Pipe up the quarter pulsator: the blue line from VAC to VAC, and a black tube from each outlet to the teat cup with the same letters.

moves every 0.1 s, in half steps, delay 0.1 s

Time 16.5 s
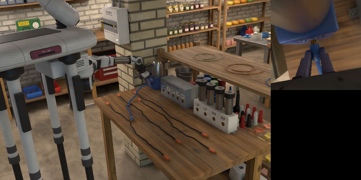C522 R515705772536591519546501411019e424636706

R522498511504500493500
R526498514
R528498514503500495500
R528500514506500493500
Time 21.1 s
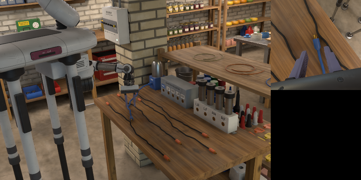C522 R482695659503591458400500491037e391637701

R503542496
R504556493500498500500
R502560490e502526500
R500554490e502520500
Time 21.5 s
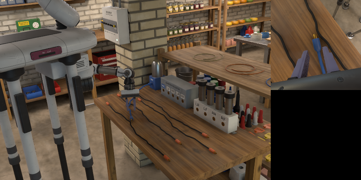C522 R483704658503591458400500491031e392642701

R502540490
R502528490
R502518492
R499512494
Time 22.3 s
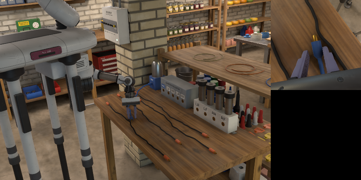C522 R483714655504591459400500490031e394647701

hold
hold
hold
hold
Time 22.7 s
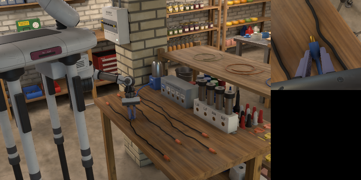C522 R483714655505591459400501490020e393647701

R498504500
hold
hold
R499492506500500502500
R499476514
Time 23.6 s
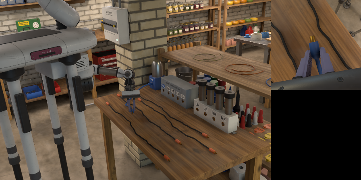C522 R484702662505591459401500489019e392641701

R526460569500462500500
R536484581500442500500e483488494
R543498589502432500500e488490498
R546504593502428500500e494492499
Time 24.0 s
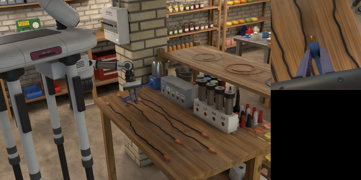C522 R490695678518591462410500457019e389636700

R547506596502424498500e498492500
R545506595502424498500e504490503
R545506595502424500500e513488505
R545506595502424500500e525480507
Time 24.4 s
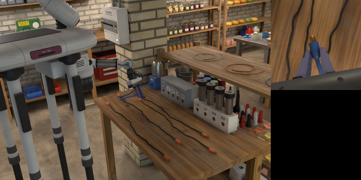C522 R500696699536591477447500415019e389635700

R545506595504424501500
R545504595504426501500
R547508589504428501500
R548516584504430501500e558484514
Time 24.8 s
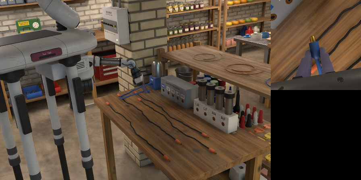C522 R510697719542591500500500400019e396631702

R551526568502440498500e563494513
R549536549502452498500e569502510
R539534531502466500500
R527520516502480500500
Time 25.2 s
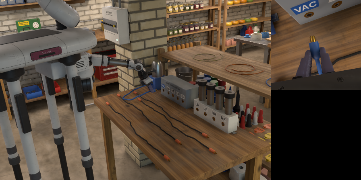C522 R521703733539591517540500408019e409629705

R513510507
R504506501500498500500
hold
hold
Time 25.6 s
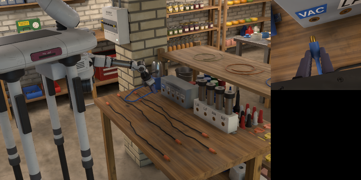C522 R523705734537591520546500411019e414631705

R511498498e512494502
R522498501e524492501
R534500503e536498502
R538502504
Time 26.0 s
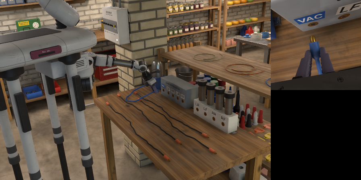C522 R526705734537591519546500411019e417630705

R535498507
R525500507
R519500508
R513500507
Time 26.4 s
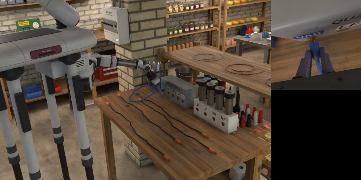C522 R533705735537591519546500411019e424631706

hold
hold
hold
R513500505503500496500
R522502511
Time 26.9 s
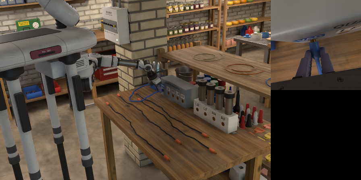C522 R534705736537591519546500411019e425632705

R526502514503500495500
R530502514
R524502511
hold
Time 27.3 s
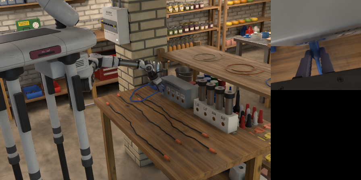C522 R535705737537591520546501411019e427633705

hold
hold
R524502513504502493500
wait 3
R513500505503502496500
R502498500500502498500
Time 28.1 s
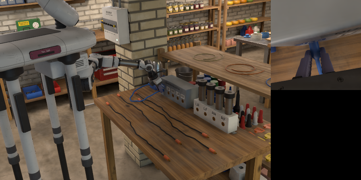C522 R535705737537591520546501411019e427633705

R500498498
R500498498500502498518
hold
hold
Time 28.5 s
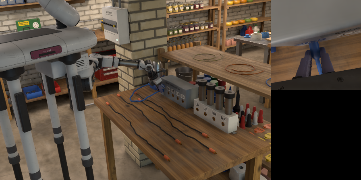C522 R535705737537591520546500411019e427633705

hold
R498500502500500500500
hold
hold
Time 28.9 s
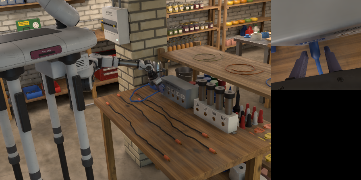C522 R535705736537591519546500411037e426633705

hold
R495488497e498482500
R489474494e488474499
R474456486500506500500
R458444475500516500500
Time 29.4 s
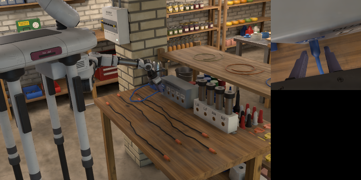C522 R534702736537591520546500411037e425630705

R443448459500532500500
R442454445498544500496e422484494
R469472424498546502500e454488494
R504488405498542502500e492494498
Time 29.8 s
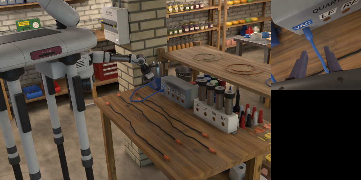C522 R523691728541591512526501403037e410625705

R533502390498538500500e524504503
R550504386498534500500e544504505
R557506383500532500500e560506504
R557508383500532500500e565510503
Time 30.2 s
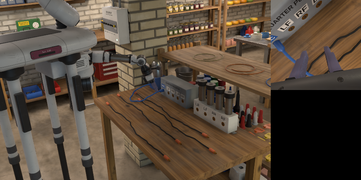C522 R528690705542591499497500400037e413624705

R557508385500532500500e569508500
R557506385498532500500e574508497
R555506385498532500500e579506492
R557506385500532500500e582508489
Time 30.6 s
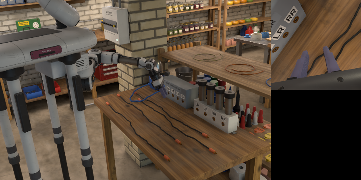C522 R541691679540591489473500404033e429626705

R557506385500532500500e590510482
R557506385500532500500e595514475
R557508385500530500500e592516470
R557506385500530500500e591514464
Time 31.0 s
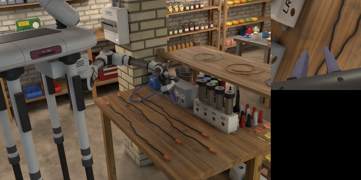C522 R553693654536591480451500413033e448628701

R557506385498532500500e595516455
R557506385498532500500e593514448
R557508385500532500500e592518440
R556506387500532498500e590520433
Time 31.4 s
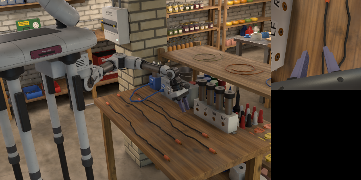C522 R565694628530591471431500427033e469631691

R554506391500530498500e585516428
R550506398500526500500e575514426
R539502422498520500500e556512438
R525500450498514500500
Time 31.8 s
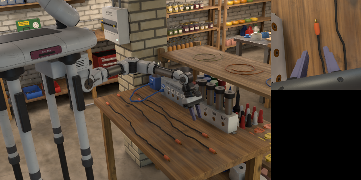C522 R577696604523591466417500444033e488635675

R511500478500506498500
hold
hold
hold
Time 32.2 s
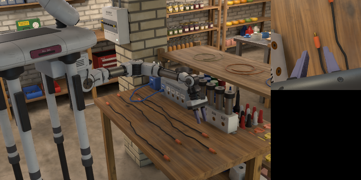C522 R580696597521591464413500450033e492636670

hold
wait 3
R500510498
R504522493
R505540485
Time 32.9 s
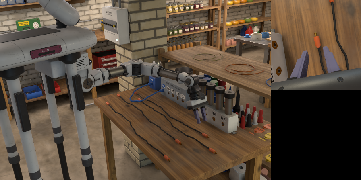C522 R580697598521591464414500450033e492637670

R506554481
R506556481e512526480
R508550481e510520482
R507538485e510516484
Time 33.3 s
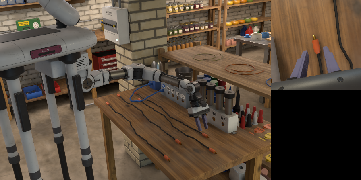C522 R581707594521591464414500450033e494642666

R504528489
R503518495
R503512495
hold
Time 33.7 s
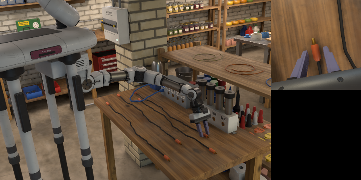C522 R582714591521591464414500450033e496645663

hold
R500504498500500500467
hold
hold
hold
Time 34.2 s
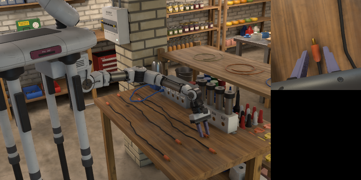C522 R582714591521591464414500449031e496645663

hold
hold
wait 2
R505492495
R507476487
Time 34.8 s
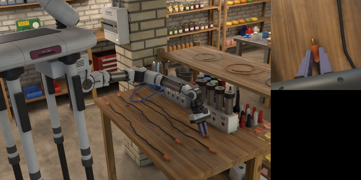C522 R582714591521591464414500449015e496645663

R509450475
R511432468e517464479
R518426451e521458466
R524430435500502500500e527464450
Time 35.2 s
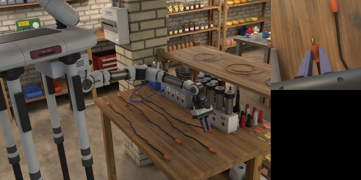C522 R585702585521591464414500449015e498641660

R530438416500504500500e536468428
R535444403
R536448395500504498500
R536450395500504498500
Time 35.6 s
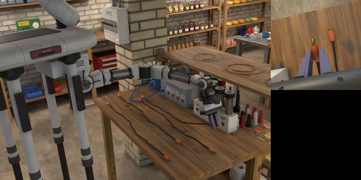C522 R591689566520591464413500451015e506634645

R537450400500504498500e521480380
R534452407e514480376
R525464430498502500500e502486400
R516478454e499490428
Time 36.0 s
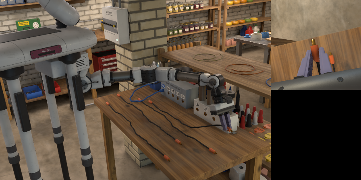C522 R598679545519591463411500454015e511630619

R508488479
hold
hold
hold
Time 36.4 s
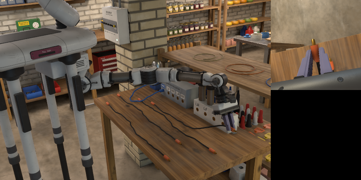C522 R599677541519591462411500454015e510629609

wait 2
R502500498
hold
R500502500
hold
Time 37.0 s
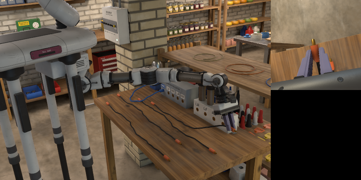C522 R600677541519591462411499454015e510629608

hold
hold
R496502509502490500500
R487506522502476498500
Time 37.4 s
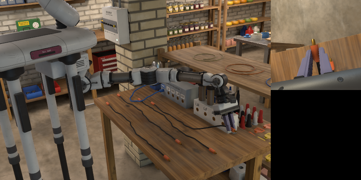C522 R599677541519591462411500454015e510629609

R478512538500458498500
R470518553500444500500
R465522562500434500500e485468589
R460522563500430500500e483460572
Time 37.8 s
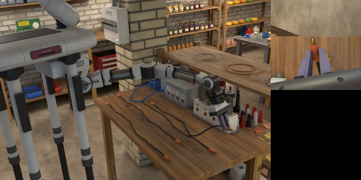C522 R595680549530591470428501431015e510626626

R460520565500428500500e483460554
R462520566500428500500e486466536
R464522572500432500500e485470534
R467522581502440500500e484476536
